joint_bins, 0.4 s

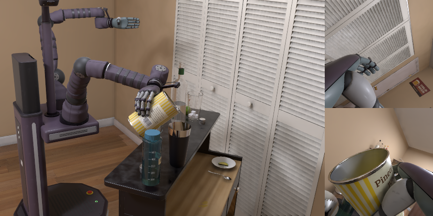R joints -62 -29 -103 82 -115 89 112, 112 -914 212, -34 -48 -81, -66 -49 57, 104, tips 17 -16 140, 20 102 140, 4 103 141, -13 101 136, -27 95 121. L joints -20 -8 -9 98 74 47 1, 493 37 456, -8 -99 10, -100 8 -4, 114, tips 15 24 137, 21 -109 141, 4 -109 141, -13 -110 136, -28 -111 118. Torso joints 520. Camera -572 -2038 742, 51 78 -35, 85 -53 5

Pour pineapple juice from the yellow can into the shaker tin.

119 125 114 127 118 131 115 197 128 128 128 128 128 128 128 128 128 128 128 128 128 128 128 128 128 128 128 128 128 128 255 128 128 128 128 128 128 128 128 128 128 128 128 128 128 128 128
